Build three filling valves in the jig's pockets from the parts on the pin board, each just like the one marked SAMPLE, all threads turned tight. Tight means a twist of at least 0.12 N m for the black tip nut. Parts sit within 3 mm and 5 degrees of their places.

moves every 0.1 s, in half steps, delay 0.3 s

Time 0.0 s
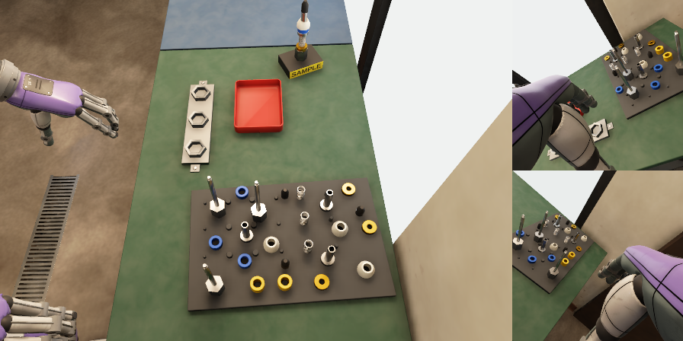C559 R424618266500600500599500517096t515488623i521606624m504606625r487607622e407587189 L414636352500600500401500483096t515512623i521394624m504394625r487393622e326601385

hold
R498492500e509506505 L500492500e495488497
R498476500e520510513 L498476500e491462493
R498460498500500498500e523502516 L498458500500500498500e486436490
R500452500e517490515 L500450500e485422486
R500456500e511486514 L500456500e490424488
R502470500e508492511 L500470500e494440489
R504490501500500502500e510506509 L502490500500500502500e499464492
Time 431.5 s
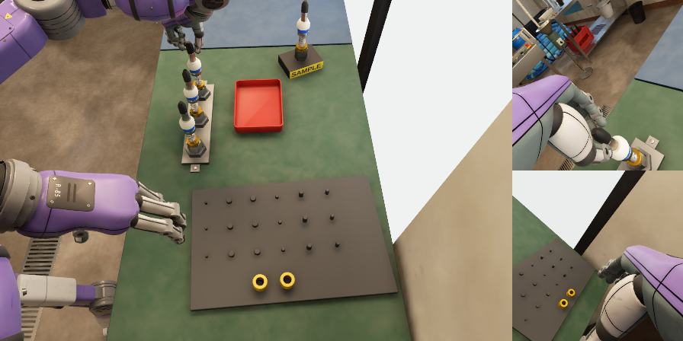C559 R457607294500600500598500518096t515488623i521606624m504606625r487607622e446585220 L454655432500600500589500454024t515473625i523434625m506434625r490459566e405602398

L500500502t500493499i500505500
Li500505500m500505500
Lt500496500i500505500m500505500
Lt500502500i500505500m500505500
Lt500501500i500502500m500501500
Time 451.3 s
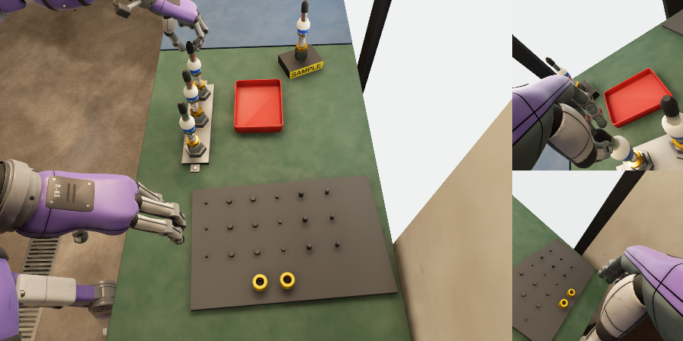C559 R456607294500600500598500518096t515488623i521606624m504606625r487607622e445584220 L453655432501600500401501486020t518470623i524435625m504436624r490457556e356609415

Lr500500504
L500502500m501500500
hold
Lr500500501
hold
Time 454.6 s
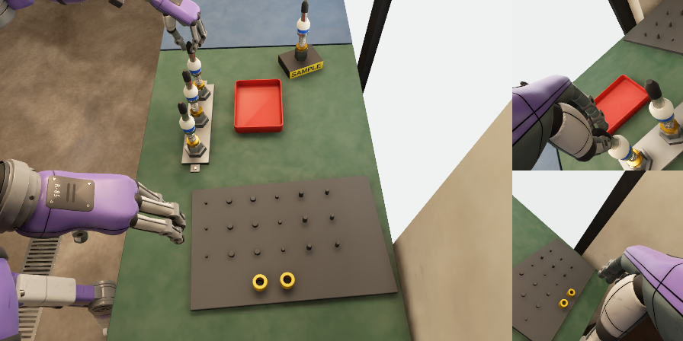C559 R456607294500600500598500518096t515488623i521606624m504606625r487607622e445584220 L453655433500600500402500520008t518464624i524441625m506441625r490457555e361609415

L500500500500510500500e506492501
L500500498500510500500t495473488
L500500500500510500500
L500500500500508500500
L500500500500508500500
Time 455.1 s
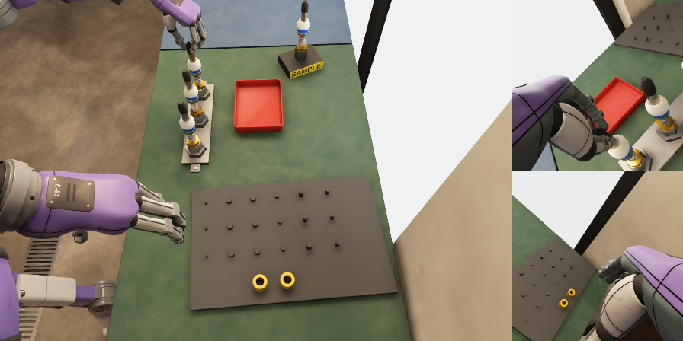C559 R456607294500600500598500518096t515488623i521606624m504606625r487607622e445584220 L453655433500600500405500530007t519464624i524441625m506442625r490457556e363608415

L498500498500508502500t493473488m499512494
hold
L500500500500504500500
hold
hold
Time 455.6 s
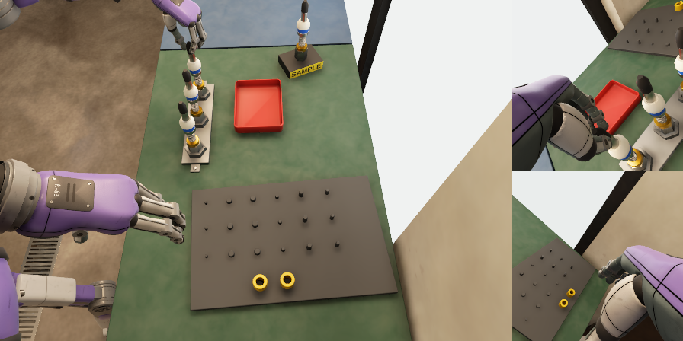C559 R456607294500600500598500518096t515488623i521606624m504606625r487607622e445584220 L453655433500600500407500536007t519464624i524441625m506442625r490457556e364608415

L500500500498496500500t495480492i498510496m501510495
L500500500498486500500t498493498i499504499m501504499
L500500500500464502500t500501500i500499500m500499500
L500500500500448502500t500501500
L500500500500450500500t500501500i500498500m499498500
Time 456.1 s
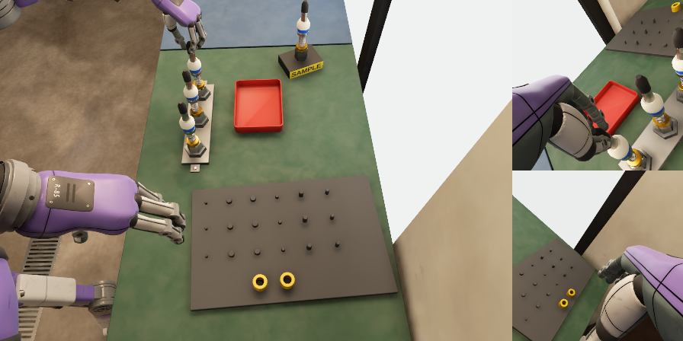C559 R456607294500600500598500518096t515488623i521606624m504606625r487607622e445584220 L453655432500600500407500536007t518463624i524441625m505441625r490457556e364608415

L500500500500462498500t500501500i500497500m500498500
L500500500500478498500t500506500i500494500m500494500r500501502
Lt498507499i499493500m501494500r500501505
Lt498505500i499497500m501497500r500501505
Lt498502500r500501505
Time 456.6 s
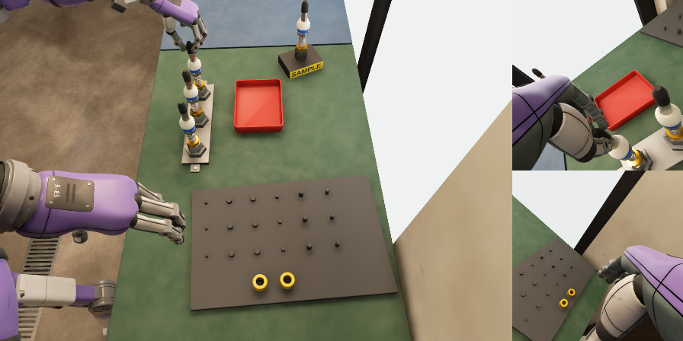C559 R456607294500600500598500518096t515488623i521606624m504606625r487607622e445584220 L453655432500600500400500500013t518466625i524438625m504439625r490457556e358609415

Lt498497500i500502500m501502500r500502506
L502500500t499494500i500504500m501504500
L502500500500500502500m501505500
Lt500496500i500504500m500505500
Lt500496500i500504500m500505500
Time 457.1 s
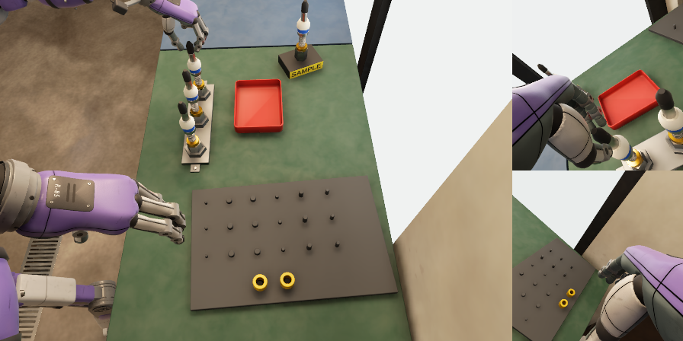C559 R456607294500600500598500518096t515488623i521606624m504606625r487607622e445584220 L453655432501600500400501496023t516472624i524434625m506434625r490459563e357609415

Lt500501500i500504500m500501500
Lt500501500i500504500
Lt500496499i500501500m500503499
Lt501489497i499501499m500505498r500500498
Li499501499r500500497
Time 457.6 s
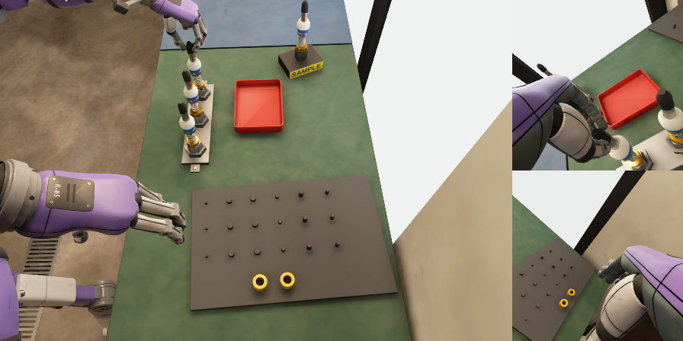C559 R456607294500600500598500518096t515488623i521606624m504606625r487607622e445584220 L453655432500600500400500496013t515467625i524439625m506440626r490460566e358609415

Lt501490497i499503499m499505498
L500500500500494500500t501490497i500505499m499506498r500500497
L500500500500488500500r500500497
L500500500500484500500
L500500500500482498500t501490497r500499497
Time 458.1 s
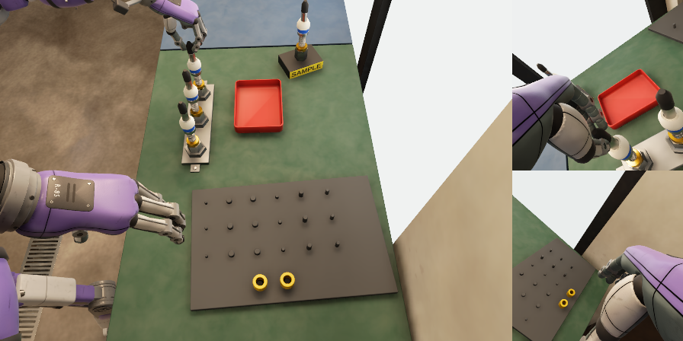C559 R456607294500600500598500518096t515488623i521606624m504606625r487607622e445584220 L453655432500600500400500496011t515466624i523439625m506440625r490460563e358609415

L500500500500482500500
L500500500500486500500
L500500500500492500500r500499498
L500500500
Lt502489497r500499498
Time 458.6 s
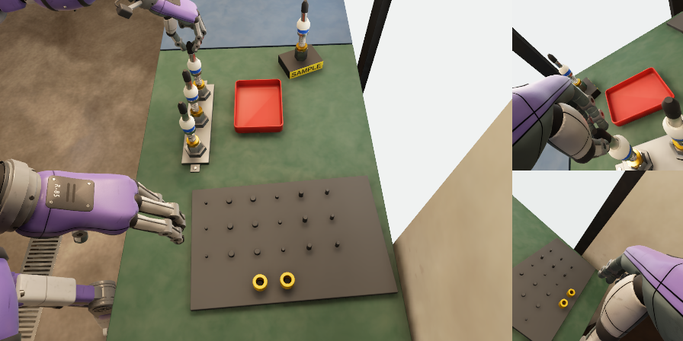C559 R456607294500600500598500518096t515488623i521606624m504606625r487607622e445584220 L453655432500600500402500481010t515466624i524440625m506441625r490459559e356609415

Lr500499499
Lt501492498i499503499m500504498
L500500500500498500500t500497499i500501499m500502499
L500500500500496500500t500501500i500499500m500499500r500501501
L500500500500494500500t500501500i500499500m500499500
Lt500502500i500498500m500498500
Lt500502500i500497500m500498500
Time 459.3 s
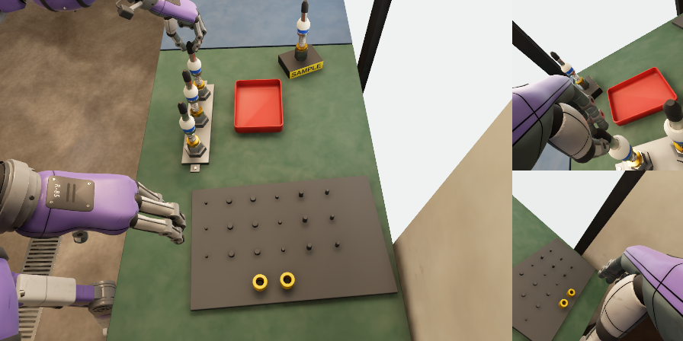C559 R456607294500600500598500518096t515488623i521606624m504606625r487607622e445584220 L453655432500600500402500479011t515466624i524440625m506440625r490457556e356609415

Lt500505500i500495500m500495500r500500501
Lr500501505
Lt501503500r500501505
Lt501495500i499503500m500504500r500501507
L500500498t501494500i499505500m500506500
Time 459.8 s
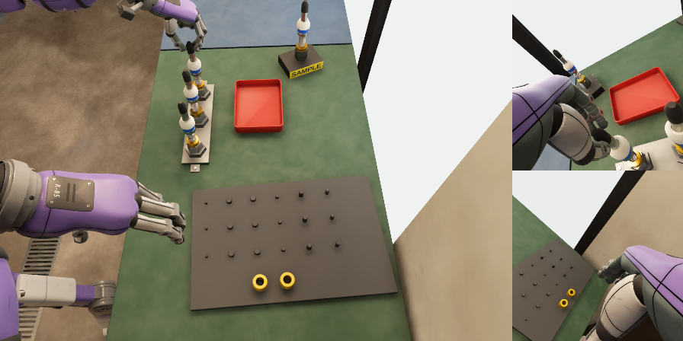C559 R456607294500600500598500518096t515488623i521606624m504606625r487607622e445584220 L453655432500600500403500476018t514469624i524436625m506437626r490458557e356609415

Lt500494500
L500500498500498500500t500495500i500505500m500506500
Lt499500500i500505500m500501499
Lt500501500i500505500
Lt501492498i500502499m500505498
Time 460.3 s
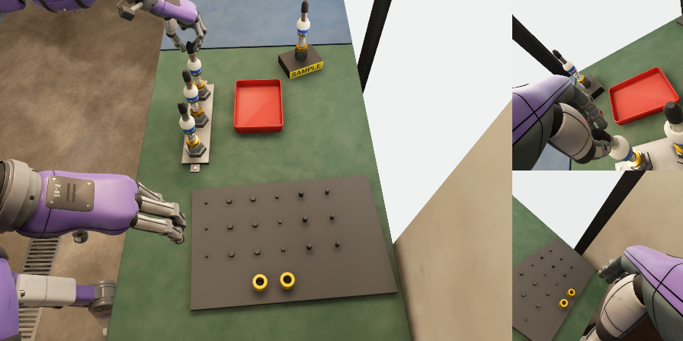C559 R456607294500600500598500518096t515488623i521606624m504606625r487607622e445584220 L453655432500600500403500476014t515467625i523438625m506439626r490460565e356609415

Lt502480493i499505497m500510496r500500498
L500500500500502500500t503475491i498508497m500511496r500500497
L500500500500508500500t502478491i498509496
L500500500500514500500t502479492m499511495r500500497
L500500500500518500500r500500497
